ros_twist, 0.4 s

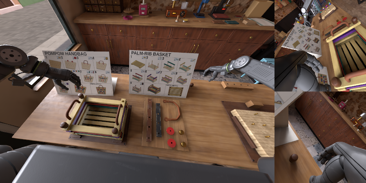R 639 -439 110, -1 1 -100, 94 33 -1, 37, tips 13 14 105, 17 64 105, 4 64 105, -11 66 103, -23 67 92. L 384 362 213, 0 0 -100, -36 93 0, 38, tips 12 -14 105, 18 -65 105, 4 -65 105, -11 -65 102, -24 -66 92. Base. Camera 128 7 570, 59 6 -80, 10 -99 0

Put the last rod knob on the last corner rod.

right_twist: {linear: {x: 0.000, y: 0.119, z: -0.048}, angular: {x: 0.00, y: -0.01, z: -0.05}}
right_gripper: {position: 0.037}
right_thumb: {thumb_x: 0.000, thumb_y: 0.000, thumb_z: 0.000}
right_index: {index_x: 0.000, index_y: 0.000, index_z: 0.000}
right_middle: {middle_x: 0.000, middle_y: 0.000, middle_z: 0.000}
right_ring: {ring_x: 0.000, ring_y: 0.000, ring_z: 0.000}
right_little: {little_x: 0.000, little_y: 0.000, little_z: 0.000}
left_twist: {linear: {x: 0.000, y: 0.000, z: 0.000}, angular: {x: 0.00, y: 0.00, z: 0.00}}
left_gripper: {position: 0.038}
left_thumb: {thumb_x: 0.000, thumb_y: 0.000, thumb_z: 0.000}
left_index: {index_x: 0.000, index_y: 0.000, index_z: 0.000}
left_middle: {middle_x: 0.000, middle_y: 0.000, middle_z: 0.000}
left_ring: {ring_x: 0.000, ring_y: 0.000, ring_z: 0.000}
left_little: {little_x: 0.000, little_y: 0.000, little_z: 0.000}
cmd_vel: {linear: {x: 0.000, y: 0.000}, angular: {z: 0.000}}
